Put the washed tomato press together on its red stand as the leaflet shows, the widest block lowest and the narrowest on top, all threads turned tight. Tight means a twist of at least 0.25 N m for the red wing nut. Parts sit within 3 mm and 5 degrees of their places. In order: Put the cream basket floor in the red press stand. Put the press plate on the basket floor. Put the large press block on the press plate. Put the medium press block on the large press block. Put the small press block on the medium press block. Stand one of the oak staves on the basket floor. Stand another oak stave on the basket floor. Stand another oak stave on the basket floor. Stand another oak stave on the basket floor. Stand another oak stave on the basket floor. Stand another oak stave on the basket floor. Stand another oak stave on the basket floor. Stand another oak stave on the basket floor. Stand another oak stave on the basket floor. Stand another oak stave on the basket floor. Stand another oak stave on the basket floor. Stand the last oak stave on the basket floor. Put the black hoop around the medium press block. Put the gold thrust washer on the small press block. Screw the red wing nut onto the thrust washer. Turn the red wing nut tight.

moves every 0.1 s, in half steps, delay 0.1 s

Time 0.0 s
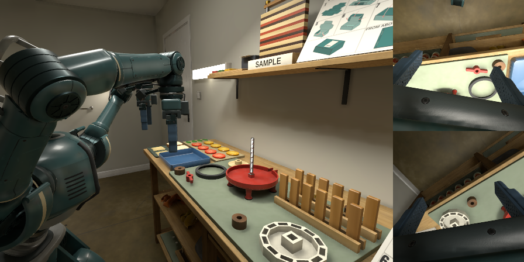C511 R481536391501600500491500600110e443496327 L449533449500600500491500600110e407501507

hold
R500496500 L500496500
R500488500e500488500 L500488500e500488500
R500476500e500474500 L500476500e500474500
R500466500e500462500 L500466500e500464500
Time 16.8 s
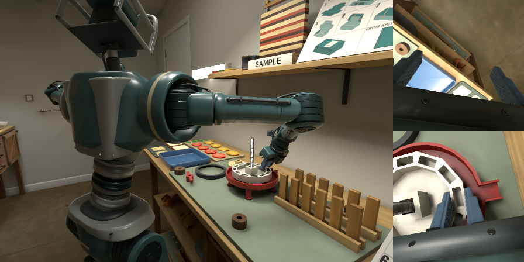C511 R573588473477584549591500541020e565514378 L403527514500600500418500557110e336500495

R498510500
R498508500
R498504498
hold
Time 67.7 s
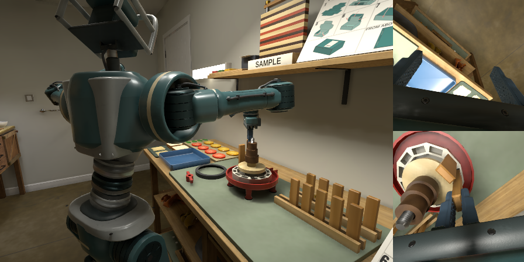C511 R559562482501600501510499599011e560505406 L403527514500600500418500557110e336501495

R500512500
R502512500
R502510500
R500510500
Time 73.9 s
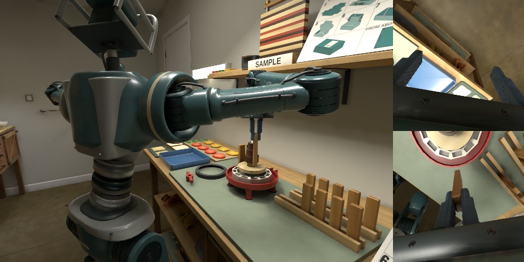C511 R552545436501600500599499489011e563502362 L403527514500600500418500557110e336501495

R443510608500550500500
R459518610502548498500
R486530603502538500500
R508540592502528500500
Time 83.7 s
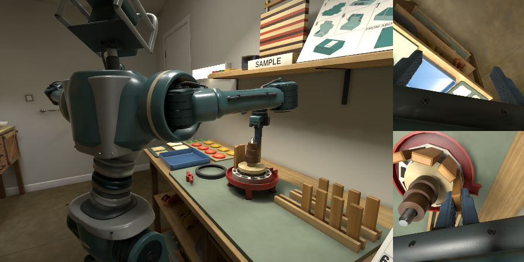C511 R567560479500600501558499581011e561505403 L403527514500600500418500557110e336500495

R500510498
R500510500
R500510500
R500510500
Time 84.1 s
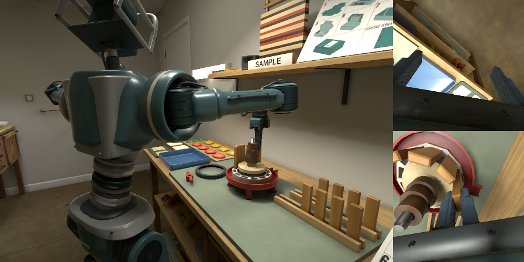C511 R567563479500600501558499581011e561506403 L403527514500600500418500557110e336500495

R500510500
R500510500
R500510500
R500510500
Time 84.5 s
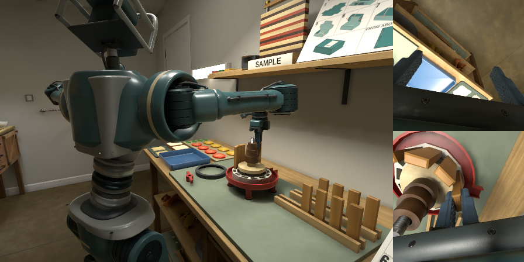C511 R567565479500600501558499581011e561507403 L403527514500600500418500557110e336500495

R500510500
R500508500
R500504500
hold
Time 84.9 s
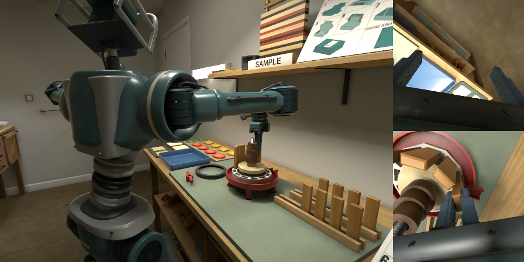C511 R567567479500600501558499581011e561508403 L403527514500600500418500557110e336500495

hold
R500500500500500500513
hold
hold
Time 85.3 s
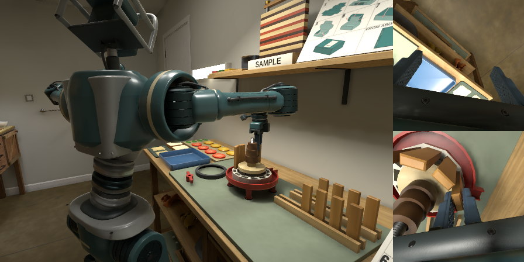C511 R567567479500600501558499581015e561508403 L403527514500600500418500557110e336500495

hold
R500494500
R500484500
R500466498500500500506
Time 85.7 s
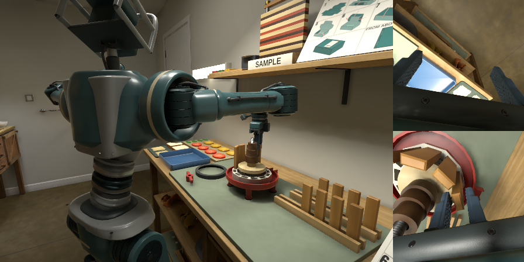C511 R567566479500600501558499581024e561508403 L403527514500600500418500557110e336500495

R502448494
R507442478500504500500
R514452453500506500500
R523474423500512500500
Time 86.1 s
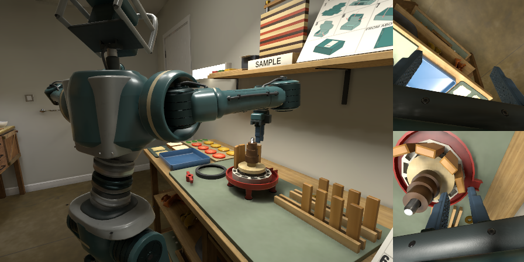C511 R568556475500600501560499580030e562504401 L403527514500600500418500557110e336500495

R532496399500520500500
R535512387500526500500
R535524385500528500500
R533532385498528500500
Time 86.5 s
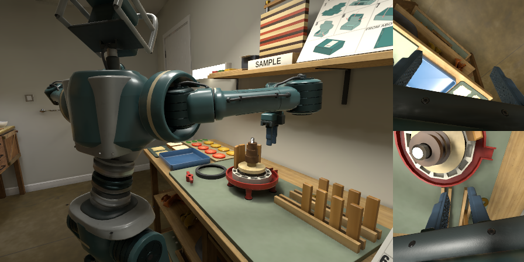C511 R575556454501600502571498570030e565504381 L403527514500600500418500557110e336500495

R533536387498528500500
R535536387500526502500
R535536389500526502500
R532534395498524500500
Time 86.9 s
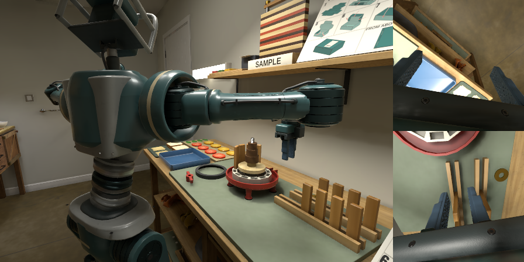C511 R583563429500600501584499554030e563508358 L403527514500600500418500557110e336500495

R528530407498516500500
R521524427500508500500
R514514453
R507508474
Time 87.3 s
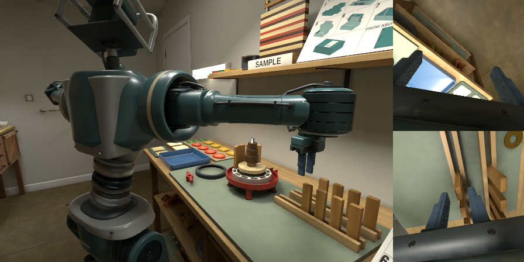C511 R589569411501600501589499545030e557509343 L403527514500600500418500557110e336500495

R504504490
hold
hold
hold
R500514500500502500500
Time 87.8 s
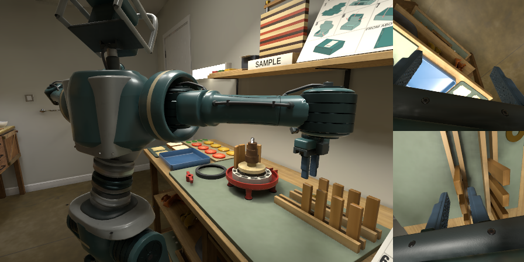C511 R589570409501600501589499545030e556509340 L403527514500600500418500557110e336500495

R500530500
R500544500
R500552500
R498544500
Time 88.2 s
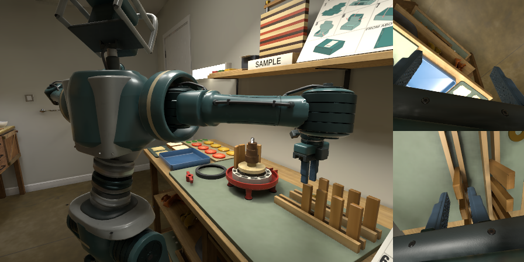C511 R589576409501600501590499544030e556510341 L403527514500600500418500557110e336500495

R498528500500500500470
R500512500
R500504500
hold
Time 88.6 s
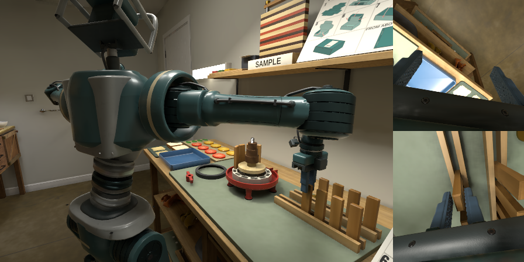C511 R589582409500600501590499544020e557511342 L403527514500600500418500557110e336500495

hold
hold
R500498500
R500488500
R500474500
